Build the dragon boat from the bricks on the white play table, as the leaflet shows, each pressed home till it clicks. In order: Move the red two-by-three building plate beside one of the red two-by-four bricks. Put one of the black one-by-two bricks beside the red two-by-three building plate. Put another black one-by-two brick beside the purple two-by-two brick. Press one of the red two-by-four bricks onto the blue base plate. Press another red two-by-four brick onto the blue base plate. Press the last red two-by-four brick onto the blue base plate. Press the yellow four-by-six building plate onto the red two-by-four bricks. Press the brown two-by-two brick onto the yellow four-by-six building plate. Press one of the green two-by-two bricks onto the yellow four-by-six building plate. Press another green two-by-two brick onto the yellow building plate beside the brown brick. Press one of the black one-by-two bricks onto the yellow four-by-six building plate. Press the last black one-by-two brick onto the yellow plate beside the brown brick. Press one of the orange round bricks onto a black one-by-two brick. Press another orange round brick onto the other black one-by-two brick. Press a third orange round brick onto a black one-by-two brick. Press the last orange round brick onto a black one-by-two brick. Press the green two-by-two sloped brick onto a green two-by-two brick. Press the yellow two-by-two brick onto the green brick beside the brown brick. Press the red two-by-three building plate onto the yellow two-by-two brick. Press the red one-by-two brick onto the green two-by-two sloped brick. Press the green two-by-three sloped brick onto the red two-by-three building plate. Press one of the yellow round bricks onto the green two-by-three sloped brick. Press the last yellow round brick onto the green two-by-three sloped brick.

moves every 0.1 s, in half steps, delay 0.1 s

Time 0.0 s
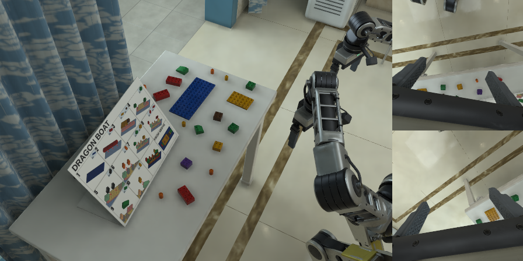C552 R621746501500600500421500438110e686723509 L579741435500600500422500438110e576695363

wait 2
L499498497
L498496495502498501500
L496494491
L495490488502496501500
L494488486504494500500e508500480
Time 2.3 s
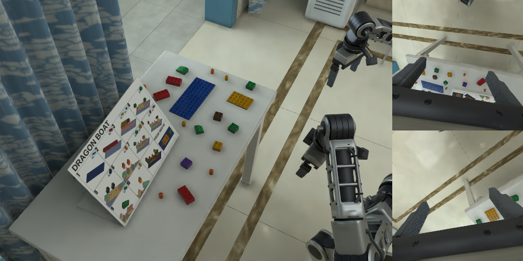C552 R622746501500600500421500438110e686723509 L576728406500595531439524425110e583712327

L514502469516502495500e495554470
L515502472513504496500e492552476
L517504475513506496500e489552483
L518506478513508496500e483556489
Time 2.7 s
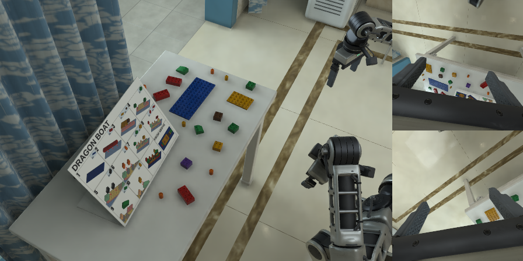C552 R621746501500600500421500438110e686723509 L579728399505591542439536429110e582724320

L520508483513510498500e482552495
L521508486512512499500e479550501
L523506490512512499500
L524508492509514500500
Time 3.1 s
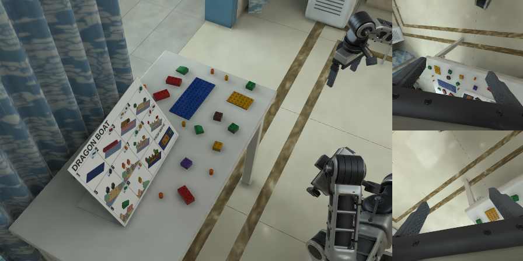C552 R622746501500600500421500438110e686723509 L584729394510585551434545439110e576738319

L526508493507516504500e469536520
L527508496508518506500e466532527
L526506498507518508500e467526528
L526506498503518511500e466516530
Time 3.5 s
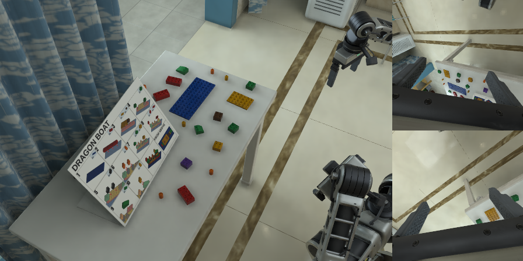C552 R621746501500600500421500438110e686723509 L589731393514582555427546449110e571744322

L525506499502518513500e466506534
L526504502502518514500e470500536
L523504503499516515500e470496541
L520504510497516514500e473486543
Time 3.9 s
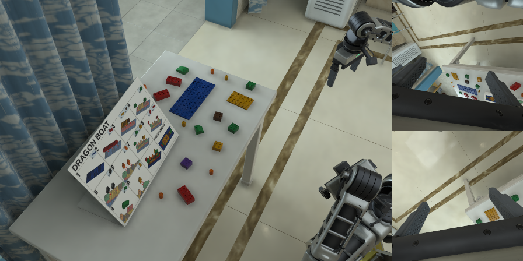C552 R621746501500600500421500438110e686723509 L595732393513582555417540461110e565746330

L515500519494516511500e474478545
L509496530488512505500e474466550
L502494539484508501500e478460552
L497496546484506496500e483466545
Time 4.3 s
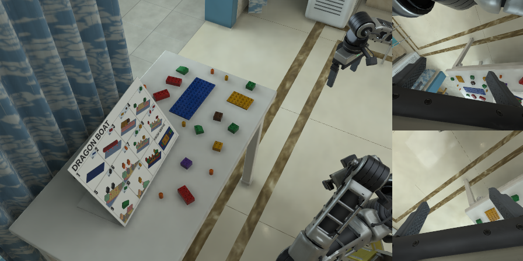C552 R621746501500600500421500438110e686723509 L598732398513587548410530469110e557739343

L492500550482502495500e487468543
L491502552482498495500e492464541
L492504550481496497500e494466537
L491508547481496497500e497468537
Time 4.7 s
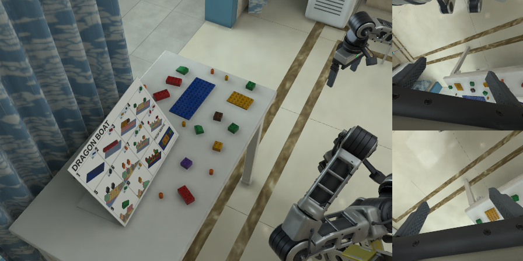C552 R622746501500600500421500438110e686723509 L597732409516592535411529465110e555731352

L489512546482494500500e499468536
L489514544483492502500e502468530
L488516541483492502500e504468527
L488516536485490503500e505470525
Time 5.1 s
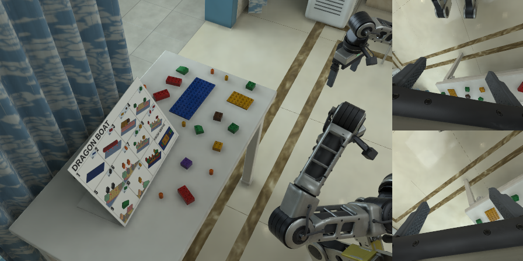C552 R622746501500600500421500438110e686723509 L594734419514596523413523457110e555724359

L487516534486490506500e508470524
L484516530486490506500e508474524
L484516526487490507500e508476520
L484516521489490508500e508478515
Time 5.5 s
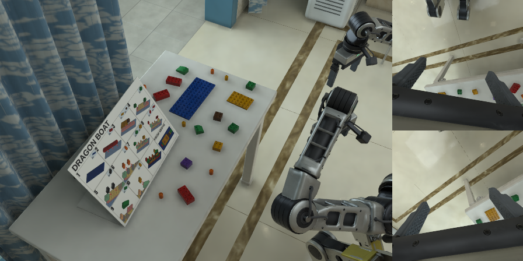C552 R622746501500600500421500438110e686723509 L591738426510599512416514448110e557718364

L485514519490492506500e509480514
L486512518490492506500e509480514
L486512513492492507500e508484511
L488510510495494506500e507486508
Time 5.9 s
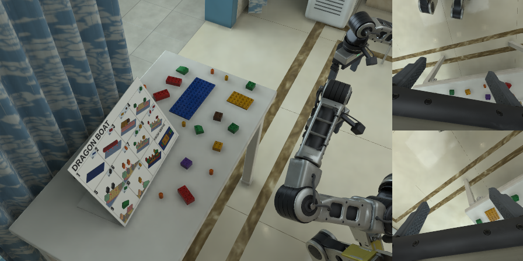C552 R621746501500600500421500438110e686723509 L588741430505600505418507443110e558715367

L489508508495494504500e505488507
L492506507496494503500e503492506
L493504505496496503500e504494505
L495502504e503494504
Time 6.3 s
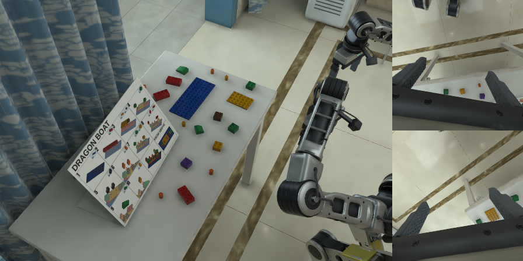C552 R621746501500600500421500438110e686723509 L586743432501600501421501438110e560712369

L499502502499500502500
L500502500
hold
hold
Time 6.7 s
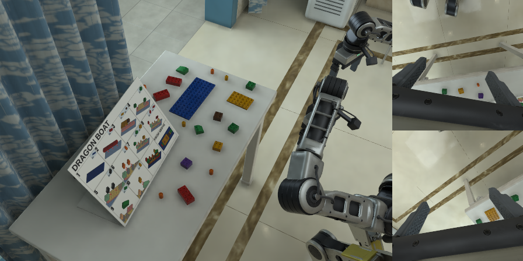C552 R621746501500600500421500438110e686723509 L586743432500600500421500438110e560711369

B501500502
B507500508
B517500518
B528501529
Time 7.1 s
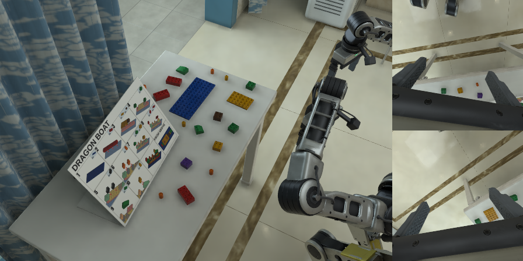C552 R619746501500600500422500437110e684723510 L584743432500600500422500437110e560711369

R497502501 L497502501 B537501539
B545502548
L498500499 B552503556
R496500500 B558503563
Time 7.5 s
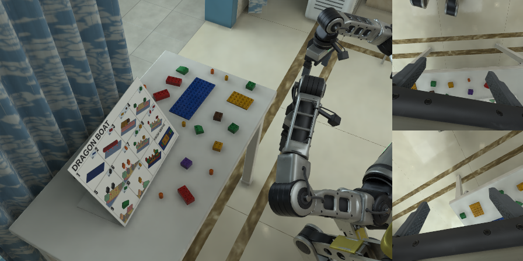C552 R595746506500600500431500428110e662723522 L569743433500600500431500428110e554711367

B562504568
B566504571
B568505573
B568505574
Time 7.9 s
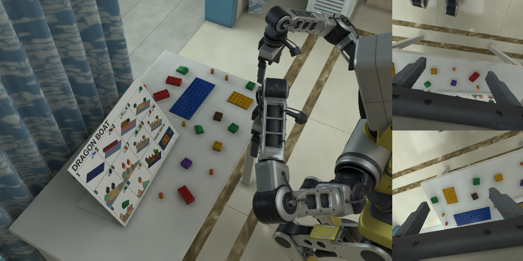C552 R555746507500600500448500415110e618723536 L545743431500600500448500415110e544711363

B566505572
R501500498 B563504569
B558503564
B553503558
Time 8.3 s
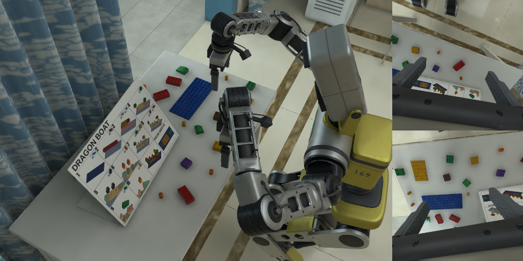C552 R510746498500600500469500405110e559723541 L519743421500600500469500405110e533711354

B546502550
B539502542
B530501532
R502500501 B520500522
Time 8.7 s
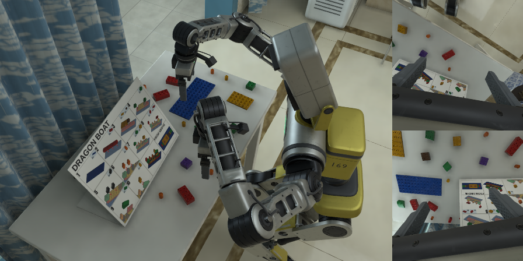C552 R487746488500600500482500402110e530723537 L506743414500600500482500402110e529711349

B509500511
R503498504 L501498503 B502500506
B500500511
L500500500 B500500522
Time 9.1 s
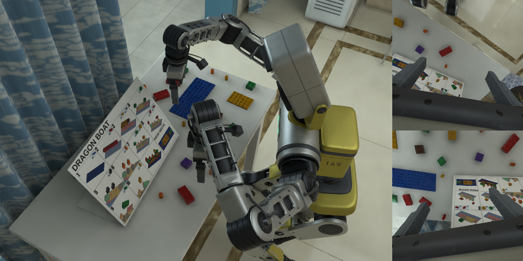C552 R484746486500600500486500401110e525723536 L505743411500600500485500401110e530711348

R499500497 B501500534
B501500545
L501500498 B501500554
B501500562
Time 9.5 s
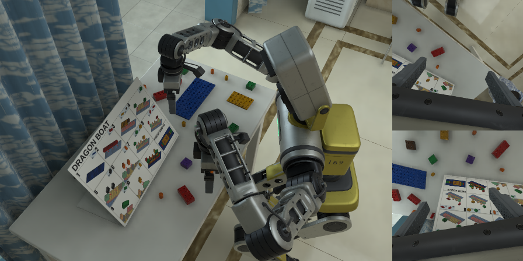C552 R480746474500600500496500400110e517723530 L509743402500600500496500400110e538711343

R501500498 B501500568
B501500573
B501500576
B500500578
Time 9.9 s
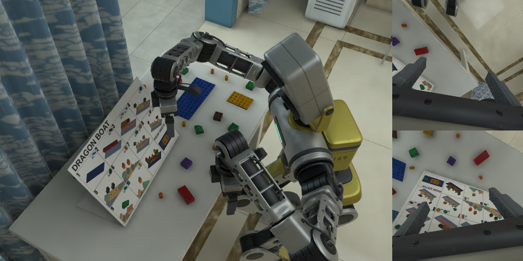C552 R477746447500600500520500402110e498723508 L522743384500600500520500402110e568712333

B500500578
B501500576
B501500572
B501500567
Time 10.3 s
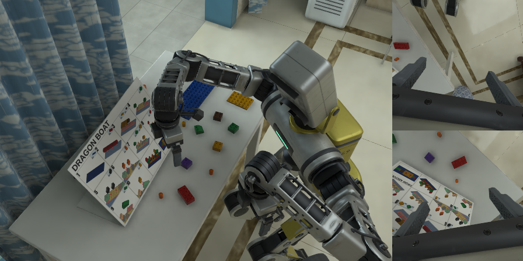C552 R481746420500600500542500409110e487723485 L539743370500600500542500409110e595712330

B500500560
B500500551
B500500542
B501500532
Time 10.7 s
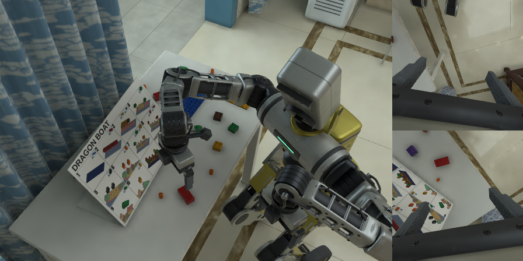C552 R487746403500600500556500417110e483723468 L552743363500600500556500417110e614712333

R499500502 B501500521
B500500510
L497500501
R499500502
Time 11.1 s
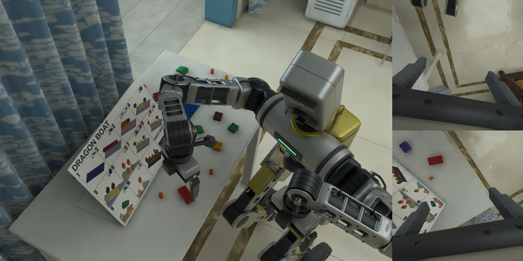C552 R488746399500600500559500420110e482723464 L556743361500600500559500420110e618711334

hold
hold
hold
R483510520500512500460e493494530
R462518543498524499460e489486564
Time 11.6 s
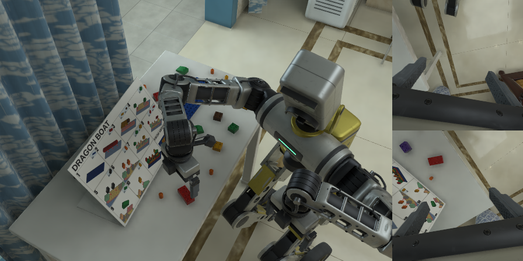C552 R488746399500600500559500420110e482723464 L555743361500600500559500419110e618711334

R442516564496536498461e491480588
R432510575496544498500e498476596
R424502585496550498500e501482593
R420496589496552498500e501496584
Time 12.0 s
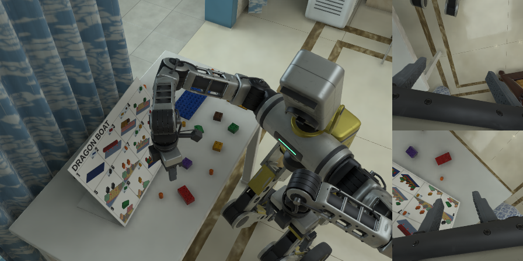C552 R477749412501600498537498407054e480719481 L555743361500600500559500419110e618711334

R418490588496554498500e507494573
R418482588497556496500e511496562
R420478589497556496500e507502551
R422478590499554497500e507502542
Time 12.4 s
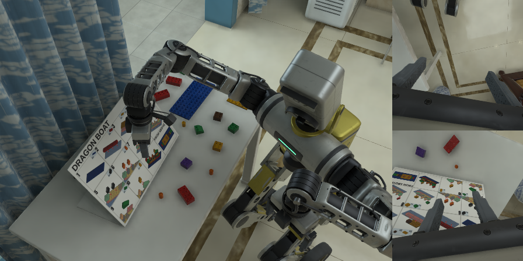C552 R457747434502600494492495400054e481718500 L555743361500600500559500420110e618711334

R423476591499554497500e514492534
R423478591497554496500e511492526
R424482594497554496500e506498519
R428488596498552495500
